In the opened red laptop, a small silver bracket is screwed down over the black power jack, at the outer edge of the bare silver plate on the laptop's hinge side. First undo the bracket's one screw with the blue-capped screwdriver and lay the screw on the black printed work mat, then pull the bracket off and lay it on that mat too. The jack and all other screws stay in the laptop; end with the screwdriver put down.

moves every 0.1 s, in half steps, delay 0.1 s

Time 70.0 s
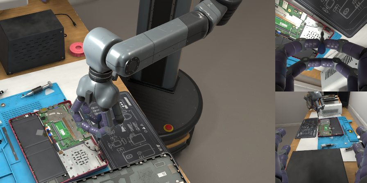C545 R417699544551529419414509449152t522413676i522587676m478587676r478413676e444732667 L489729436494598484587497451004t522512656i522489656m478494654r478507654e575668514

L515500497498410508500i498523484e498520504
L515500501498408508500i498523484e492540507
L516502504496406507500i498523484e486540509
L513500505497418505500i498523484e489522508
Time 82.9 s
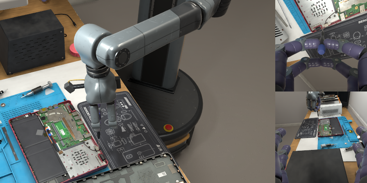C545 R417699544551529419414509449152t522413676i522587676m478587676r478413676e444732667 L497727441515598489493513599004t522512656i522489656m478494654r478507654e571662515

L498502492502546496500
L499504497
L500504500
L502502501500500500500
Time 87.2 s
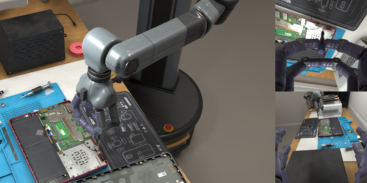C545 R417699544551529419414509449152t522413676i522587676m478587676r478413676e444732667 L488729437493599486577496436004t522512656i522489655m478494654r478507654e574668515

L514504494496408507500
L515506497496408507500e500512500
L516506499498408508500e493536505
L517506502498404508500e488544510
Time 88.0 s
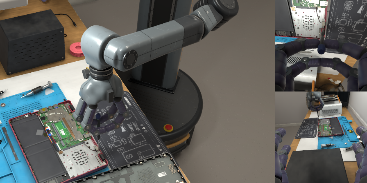C545 R417699544551529419414509449152t522413676i522587676m478587676r478413676e444732667 L495728436505598481584507553004t522512656i522489655m478494654r478507654e574675516

hold
L503498499
L500492500501506498500
L493490496502542496500
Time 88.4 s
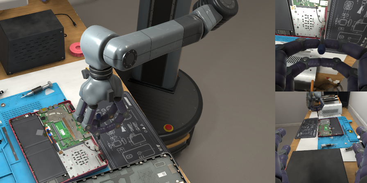C545 R417699544551529419414509449152t522413676i522587676m478587676r478413676e444732667 L495728436505598481584506554004t522512656i522489656m478494654r478507654e573674516

L484492496501580494500e506478494
L483496498502592492500e510466494
L487500500502592492500e506474494
L488502501504590493500
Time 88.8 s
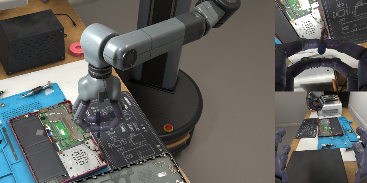C545 R417699544551529419414509449152t522413676i522587676m478587676r478413676e444732667 L492727435500598480600501507004t522512656i522489656m478494654r478507654e574670515

L486500504504590493500
L485500508503590495500
L488500510503590495500
L492500511504590493500
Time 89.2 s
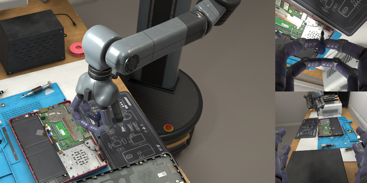C545 R417699544551529419414509449152t522413676i522587676m478587676r478413676e444732667 L489727436494599484585497448004t522512656i522489656m478494654r478507654e574669515

L493500512504590493500
L494502515502590492500
L496502516502592492500
L501502516502594492500
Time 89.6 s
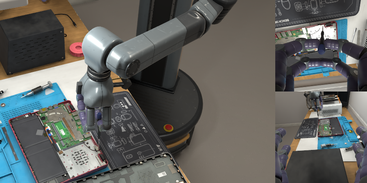C545 R417699544551529419414509449152t522413676i522587676m478587676r478413676e444732667 L487727440491599493523495403004t522512656i522489656m478494654r478507654e571668515

L503500515504594493500
L506500514505594491500
L509500514502594492500
L511500513502592492500
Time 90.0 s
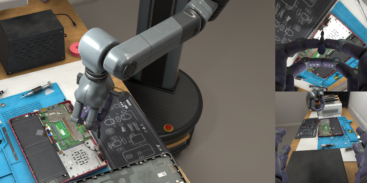C545 R417699544551529419414509449152t522413676i522587676m478587676r478413676e444732667 L487728443495600501451499413004t522512656i522489656m478494654r478507654e566666517

L513500509502592492500
L513500509505594491500
L515500506505596491500
L517498502502596492500
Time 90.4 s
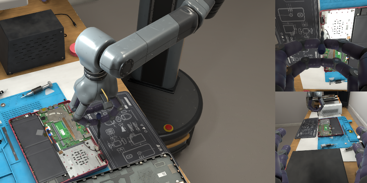C545 R418699544551529419414509449152t522413676i522587676m478587676r478413676e444732667 L491728446504600504406504467004t522512656i522489656m478494654r478507654e564665517

L517498498502596492500
L516498495505598491500
L515498492505598491500
L515498490504600493500
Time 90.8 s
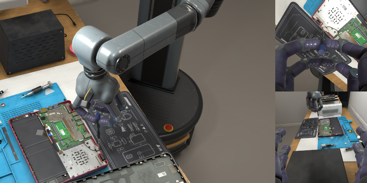C545 R418699544551529419414509449152t522413676i522587676m478587676r478413676e444732667 L494728445512599500409511541004t522512656i522489656m478494654r478507654e565663517

L514498487504600493500
L510498485502602492500
L507498483502602492500
L499498484505600491500
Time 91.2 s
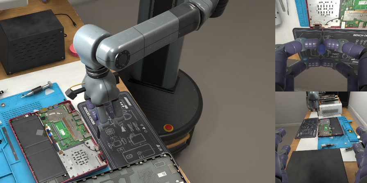C545 R417699544551529419414509449152t522413676i522587676m478587676r478413676e444732667 L497728442515599492466513593004t522512656i522489656m478494654r478507654e569663516

L498498483505598491500e513502498
L498498487501582494500e521508495
L499502493501544498500
hold
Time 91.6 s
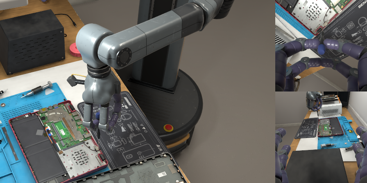C545 R417699544551529419414509449152t522413676i522587676m478587676r478413676e444732667 L497727438512598484537511592004t522512656i522489656m478494654r478507654e573663515

L500506500
hold
hold
Li501523484
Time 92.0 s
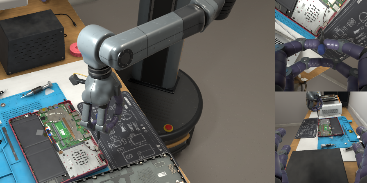C545 R417699544551529419414509449152t522413676i522587676m478587676r478413676e444732668 L497728438511598484542510590004t522512656i522489656m478494654r478507654e573664515

Li501523484
Li501523484
Li501523484
L502500501i501523484
Li501523484
L503502499i501523484
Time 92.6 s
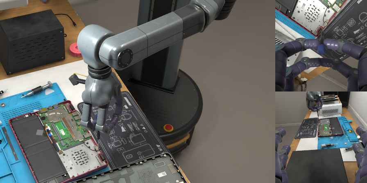C545 R417699544551529419414509449152t522413676i522587676m478587676r478413676e444732668 L497728438511598484542510590004t522512656i522489656m478494654r478507654e573664515

L502504501i501523484
Li501523484
L500502500i501523484
L501504498i501523484
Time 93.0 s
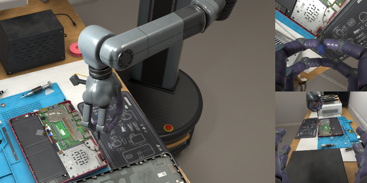C545 R417699544551529419414509449152t522413676i522587676m478587676r478413676e444732668 L497728438511598484542510590004t522512656i522489656m478494654r478507654e574664514

L500506500501502498500i501523484
Li501523484
Li501523484
Li501523484
Li501523484
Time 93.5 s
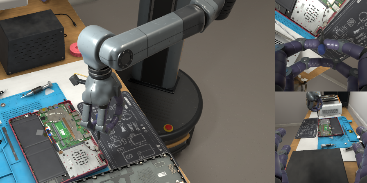C545 R417699544551529419414509449152t522413676i522587676m478587676r478413676e444732668 L497729438511598484542510590004t522512656i522489655m478494654r478507654e573664515

L504506502499484502500i501523484
L502506508498446504500i501523484
L504506514497414505500i501523484
L501508516496400507500i501523484
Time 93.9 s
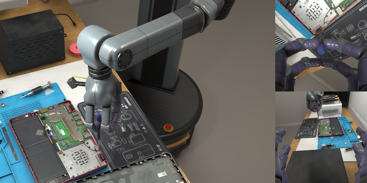C545 R418699544551529419414509449152t522413676i522587676m478587676r478413676e444732668 L497729440513598486516512598004t522512656i522489655m478494654r478507654e572664515

L498508517496398507500i501523484
L495508518498398508500i501523484
L492508514498398508500i501523484
L489506512498398508500i501523484
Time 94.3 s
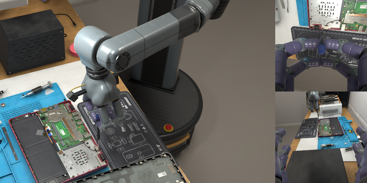C545 R417699544551529419414509449152t522413676i522587676m478587676r478413676e444732668 L496729444513599494441513580004t522512656i522489655m478494654r478507654e569664516

L485506510498400508500i501523484
L487506507499402506500i501523484
L486506506498402508500i502523484
L485506503498408508500i502523484
